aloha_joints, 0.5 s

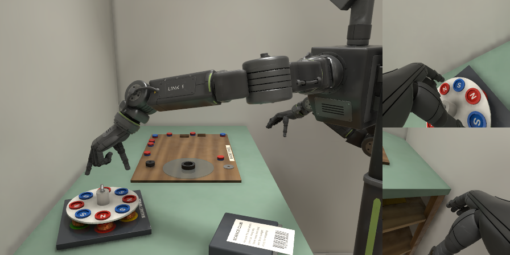R joints -10 12 -7 135 12 -71 23, 430 -146 13, 20 29 -93, 98 -5 20, 81, tips 13 -10 103, 18 89 104, 3 90 105, -11 90 102, -24 88 86. L joints 76 110 -88 86 65 -55 57, 294 740 114, 0 0 -100, -36 -93 0, 59, tips 13 9 103, 13 -88 104, 5 -36 63, -8 -34 55, -18 -32 50. Torso joints 715. Base. Camera -411 1044 430, 75 -61 -27, -63 -77 -1
[1.323, 1.918, -1.534, 1.502, 1.132, -0.957, 0.996, 0.73, 0.013, 0.009, 0.103, 0.013, -0.088, 0.104, 0.005, -0.036, 0.063, -0.008, -0.034, 0.055, -0.018, -0.032, 0.050, -0.176, 0.206, -0.118, 2.350, 0.207, -1.244, 0.399, 1.00, 0.013, -0.010, 0.103, 0.018, 0.089, 0.104, 0.003, 0.090, 0.105, -0.011, 0.090, 0.102, -0.024, 0.088, 0.086, 0.715, 0.000, 0.000, 0.000]

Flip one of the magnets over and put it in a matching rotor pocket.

[1.287, 1.885, -1.534, 1.685, 0.934, -0.937, 1.072, 0.33, 0.013, -0.012, 0.104, 0.013, -0.065, 0.105, 0.005, -0.037, 0.063, -0.008, -0.034, 0.055, -0.018, -0.032, 0.050, -0.176, 0.206, -0.118, 2.350, 0.206, -1.243, 0.399, 1.00, 0.013, -0.010, 0.103, 0.018, 0.089, 0.104, 0.003, 0.090, 0.105, -0.011, 0.090, 0.102, -0.024, 0.088, 0.086, 0.715, 0.000, 0.000, 0.000]
